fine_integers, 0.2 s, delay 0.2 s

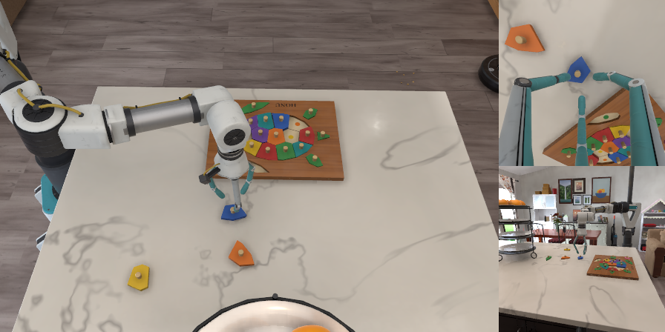R 541 -643 55, 0 1 -100, 10 99 1, 50, tips 0 -32 200, 27 15 200, -27 16 199. Base. Camera 390 -1236 1013, 19 57 -80, 95 -32 0
54113,-64333,5474,1603,31345,170,5014,0,-3177,19970,2717,1546,19974,-2725,1557,19922,0,0,0

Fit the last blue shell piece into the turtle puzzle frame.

53267,-65689,4413,2043,31342,42,5040,0,-3171,19973,2711,1567,19929,-2693,1570,19927,-2,-17,-3
